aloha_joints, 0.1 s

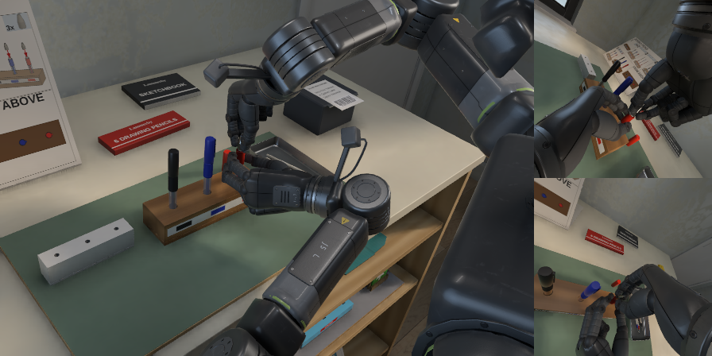R joints 118 39 -95 120 71 -104 112, 479 -165 928, 0 0 -100, 82 -58 0, 2, tips 14 37 124, 23 55 125, 7 54 125, -10 43 55, -22 42 51. L joints 53 -13 -80 98 -42 -108 152, 475 -163 892, 85 -49 -21, -50 -87 0, 9, tips 15 -35 125, 24 -59 125, 7 -59 125, -10 -43 56, -22 -42 51. Torso joints 174. Base. Camera 136 432 1376, 35 -72 -60, -85 -51 12
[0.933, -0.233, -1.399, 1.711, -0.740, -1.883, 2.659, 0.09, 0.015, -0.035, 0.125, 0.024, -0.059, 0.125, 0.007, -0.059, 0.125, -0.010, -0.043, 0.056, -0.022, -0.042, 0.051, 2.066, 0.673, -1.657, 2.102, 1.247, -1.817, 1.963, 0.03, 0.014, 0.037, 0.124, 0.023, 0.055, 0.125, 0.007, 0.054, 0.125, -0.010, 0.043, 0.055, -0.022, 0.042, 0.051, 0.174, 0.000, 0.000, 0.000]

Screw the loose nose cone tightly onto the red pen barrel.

[0.933, -0.234, -1.400, 1.712, -0.741, -1.884, 2.659, 0.00, 0.016, -0.053, 0.118, 0.022, -0.050, 0.122, 0.006, -0.049, 0.120, -0.010, -0.043, 0.056, -0.022, -0.042, 0.051, 2.045, 0.533, -1.663, 1.940, 1.392, -2.027, 2.354, 0.00, 0.016, 0.048, 0.120, 0.022, 0.047, 0.122, 0.007, 0.052, 0.124, -0.010, 0.043, 0.056, -0.021, 0.041, 0.051, 0.174, 0.000, 0.000, 0.000]
